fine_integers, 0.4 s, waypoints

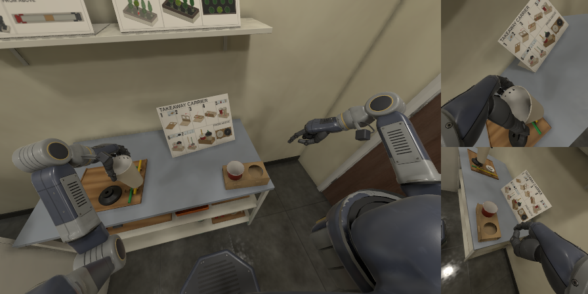R 409 -450 283, 0 0 -100, 72 69 0, 0, tips 33 78 95, 29 110 122, 6 40 64, -10 37 59, -22 37 55. L 514 275 248, 0 0 -100, -96 28 0, 86, tips 15 8 124, 21 -93 125, 4 -94 125, -12 -89 122, -27 -86 110. Base. Camera 109 -20 720, 64 -16 -75, -24 -97 0
40941,-45033,28330,-12312,-28890,33,0,3317,7768,9462,2881,10990,12155,558,4012,6359,-950,3745,5915,-2179,3729,5476,51353,27509,24785,-18858,25099,-7,8626,1492,790,12425,2123,-9309,12521,392,-9363,12529,-1227,-8913,12162,-2664,-8591,11009,0,0,0

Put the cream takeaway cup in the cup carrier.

40937,-45032,28337,-12314,-28895,35,0,3307,7765,9534,2873,10944,12143,561,4014,6350,-953,3754,5918,-2150,3738,5509,50535,17283,26193,-18699,25271,-41,7185,1395,392,12525,2115,-8924,12619,391,-9164,12519,-1225,-8810,12164,-2757,-8919,10878,-1,-15,-1
